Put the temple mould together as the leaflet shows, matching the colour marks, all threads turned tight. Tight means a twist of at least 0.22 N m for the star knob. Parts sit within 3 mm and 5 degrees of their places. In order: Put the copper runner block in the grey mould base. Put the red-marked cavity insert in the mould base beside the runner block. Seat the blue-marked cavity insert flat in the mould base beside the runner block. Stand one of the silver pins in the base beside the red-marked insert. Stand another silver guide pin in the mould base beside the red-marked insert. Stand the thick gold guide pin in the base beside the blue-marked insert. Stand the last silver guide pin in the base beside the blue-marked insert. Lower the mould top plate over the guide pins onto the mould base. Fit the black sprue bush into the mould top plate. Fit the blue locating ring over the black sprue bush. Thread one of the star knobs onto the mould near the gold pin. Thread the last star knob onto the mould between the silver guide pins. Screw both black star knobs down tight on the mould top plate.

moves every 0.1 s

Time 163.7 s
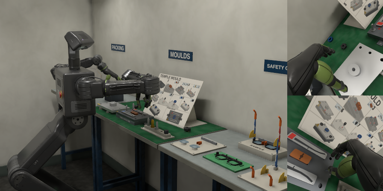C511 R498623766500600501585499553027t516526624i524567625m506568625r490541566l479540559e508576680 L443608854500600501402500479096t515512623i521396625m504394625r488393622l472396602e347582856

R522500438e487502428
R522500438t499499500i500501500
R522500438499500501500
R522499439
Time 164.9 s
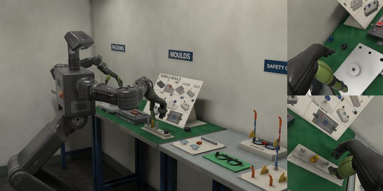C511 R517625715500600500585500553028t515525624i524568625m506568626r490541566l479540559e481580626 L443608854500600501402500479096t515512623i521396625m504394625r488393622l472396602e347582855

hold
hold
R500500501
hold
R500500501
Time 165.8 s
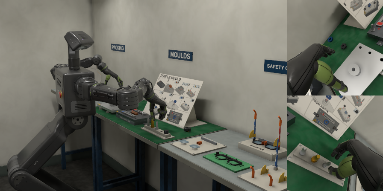C511 R517628715500600500585500553028t515525624i524568625m506568626r490541566l479540559e482581626 L443608854500600501402500479096t515512623i521396625m504394625r488393622l472396602e347582855

R499521498
R500518499i499495500m500494500
R500511500t500505500i499495500m500494500
Rt500504500i500495500m500494500
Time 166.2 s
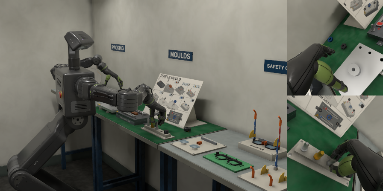C511 R516635715500600500585500553015t515531624i524563625m506561626r490541566l479540559e481583626 L443608854500600501402500479096t515512623i521396625m504394625r488393622l472396602e347582855

Rt500504500i500495500m500494500
Rt500505500i500495500m500494499
Rt500505500i500495500m500494500
Rt500501500i500494500m500495500
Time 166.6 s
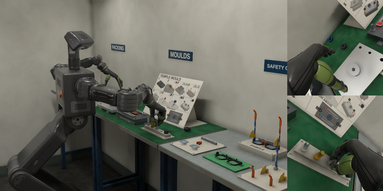C511 R516635715500600500585500553005t515536625i524557626m506554626r490541566l479540559e481583626 L443608854500600501402500479096t515512623i521396625m504394625r488393622l472396602e347582855

Rt501504499i499498499m500499499
Rt501509497i499497498m500498498r500500498l500500498
Rt502514495i499496497m500497497r500500497
Rl501500497
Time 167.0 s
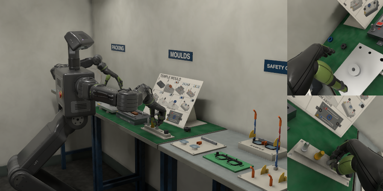C511 R516635715500600500585500553002t515538624i524558625m507553625r490541564l479540558e481583626 L443608854500600501402500479096t515512623i521396625m504394625r488393622l472396602e347582855

Ri498492498m499495498r500500497
Rt501510497i498491497r500500497l501501498
Rt501509497l500500498
R500498499i498490496m500499499r500500497l500500498
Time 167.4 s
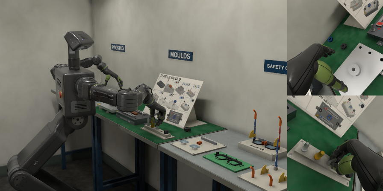C511 R516635715500600500585500553000t514539624i525557626m506550624r490540561l479540555e481583626 L443608854500600501402500479096t515512623i521396625m504394625r488393622l472396602e347582855

R500491499
R500483500t502506498i498493498m501502501r500501497l500501498
R500473500l500501498e500490500 Le500500501
R499465503r500501498l500501498e503488502
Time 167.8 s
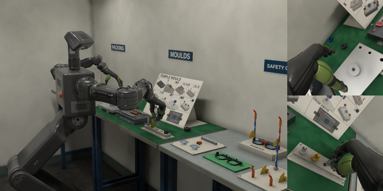C511 R516626715500600500585500553001t515539624i525558626m506551624r490541558l478541553e481580625 L443608854500600501402500479096t515512623i521396625m504394625r488393622l472396602e347583855

R497460515t502507498i497491497r500501498l500501498e514487513
R495462530t502508498m499500500
R492474545500500500500t502509497i497490496r500501499
R491488556t502510497r499501499
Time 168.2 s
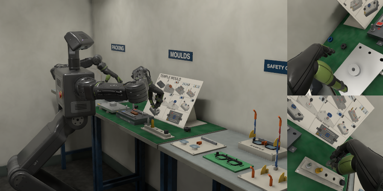C511 R513613730500600500585500553000t514539624i524558626m505550624r490542556l478542551e491575637 L443608854500600501402500479096t515512623i521396625m504394625r488393622l472396602e347583856

R490496560m501500500
R490499561e529488565
R489500560r500501500
R489503557
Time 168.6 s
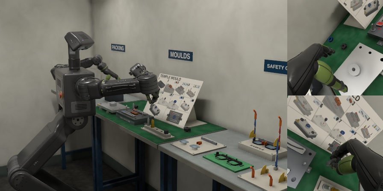C511 R508613757500600500585500553000t515539624i524558626m506550624r490543556l478542551e504570665 L443608854500600501402500479096t515512623i521396625m504394625r488393622l472396602e347583856

R490514550
R493524538
R496528519
R499525504
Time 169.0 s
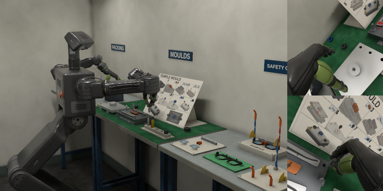C511 R506622771500600500585500553000t515539624i524558626m506550624r490543556l478542551e508574683 L443608854500600501402500479096t515512623i521396625m504394625r488393622l472396602e347583856

R500514498
Rt502509497m500501501
R499499498
R499499499
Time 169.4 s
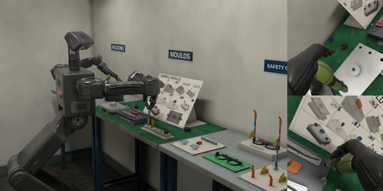C511 R506626771500600500585500553000t515539624i524558626m506550624r490543556l478542551e508577683 L443608854500600501402500479096t515512623i521396625m504394625r488393622l472396602e347583856

hold
hold
R500499498
hold
R500498498
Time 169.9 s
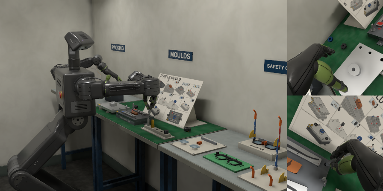C511 R506626771500600500585500553000t515539624i524558626m506550624r490543556l478542551e508577683 L443608854500600501402500479096t515512623i521396625m504394625r488393622l472396602e347583856

hold
hold
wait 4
R499500499501500499500
R498501498503500498500
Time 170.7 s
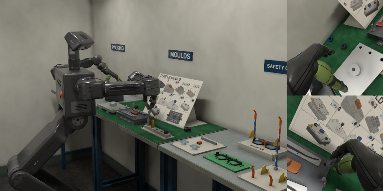C511 R506626771501600501585499553000t515539624i524558626m506550624r490543556l478542551e508577682 L443608854500600501402500479096t515512623i521396625m504394625r488393622l472396602e347583856

R497502498504500498500e500500495
R497502498504500499500
R499502498503500499500m500502501
R501503498
